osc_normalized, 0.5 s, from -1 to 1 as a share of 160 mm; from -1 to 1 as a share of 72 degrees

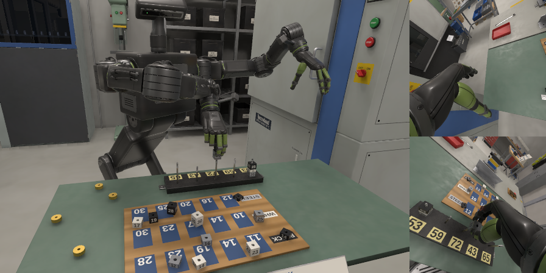R 360 -6 134, 1 0 -100, 86 -51 1, 19, tips 15 29 124, 24 63 125, 6 63 125, -10 43 56, -22 42 51. L 501 330 337, 0 0 -100, -100 0 0, 96, tips 15 12 123, 21 -106 124, 4 -106 125, -13 -107 122, -28 -104 102. Base. Camera 880 -625 480, -65 68 -34, 72 69 3

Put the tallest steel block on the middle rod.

[0.003, 0.000, -0.405, 0.000, 0.000, 0.000, 0.92, 0.000, 0.000, 0.000, 0.000, 0.000, 0.000, 0.000, 0.000, 0.000, 0.000, 0.000, 0.000, 0.000, 0.000, 0.000, 0.000, 0.000, 0.000, 0.000, 0.000, 0.000, -1.00, 0.000, 0.000, 0.000, 0.000, 0.000, 0.000, 0.000, 0.000, 0.000, 0.000, 0.000, 0.000, 0.000, 0.000, 0.000, 0.000, 0.000, 0.000]
